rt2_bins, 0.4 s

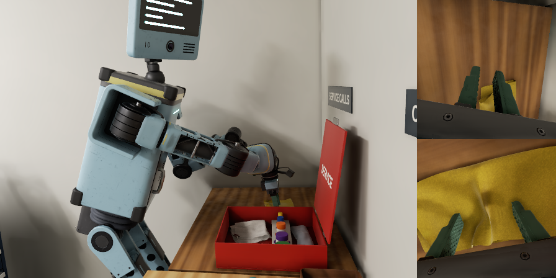R 520 109 786, 18 -2 -98, -20 -98 -2, 70. L 466 319 877, 49 7 -87, 81 -40 43, 20. Base. Camera 285 -1179 1285, -2 99 -16, 100 1 -6

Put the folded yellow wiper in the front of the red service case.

0 129 128 118 128 128 128 93 128 128 128 128 128 128 209 128 128 128
